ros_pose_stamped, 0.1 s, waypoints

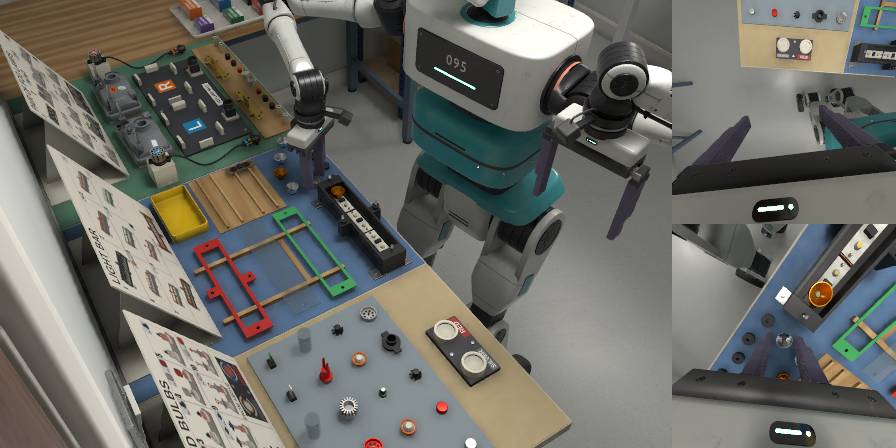R 289 -268 851, 0 0 -100, 95 31 0, 42. L 241 339 1143, 0 0 -100, 0 -100 0, 128. Base. Camera 1039 650 1908, -46 -52 -72, -73 68 -2
right_pose: {position: {x: 0.2891, y: -0.2684, z: 0.8513}, orientation: {x: -0.589, y: -0.808, z: 0.001, w: 0.000}}
right_gripper: {position: 0.0421}
left_pose: {position: {x: 0.2411, y: 0.3390, z: 1.1426}, orientation: {x: 1.000, y: 0.000, z: 0.001, w: 0.000}}
left_gripper: {position: 0.1280}
base: {forward: 0.0000, left: 0.0000, turn_left: 0.000}

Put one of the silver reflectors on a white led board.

right_pose: {position: {x: 0.2891, y: -0.2684, z: 0.8483}, orientation: {x: -0.592, y: -0.806, z: 0.000, w: -0.003}}
left_pose: {position: {x: 0.2404, y: 0.3384, z: 1.1421}, orientation: {x: 1.000, y: 0.000, z: 0.001, w: 0.000}}
base: {forward: -0.0002, left: 0.0000, turn_left: 0.000}
